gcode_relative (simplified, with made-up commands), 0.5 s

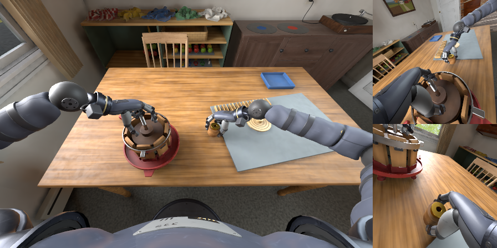R 481 -123 37, -18 24 -95, 67 74 6, 45, tips 15 16 124, 24 76 125, 6 76 125, -10 43 56, -22 42 51. L 408 155 174, -15 -29 -94, -74 67 -9, 64, tips 15 -7 124, 24 -86 125, 6 -86 125, -10 -40 66, -21 -39 60. Base. Camera 124 1 569, 60 1 -80, 2 -100 0

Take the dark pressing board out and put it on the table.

T1 G91 G1 X0.2 Y0.1 Z-5.8 A-0.2 B0.0 C0.0 S29.9
T2 G91 G1 X0.1 Y0.0 Z-2.7 A0.0 B0.0 C0.0 S64.4
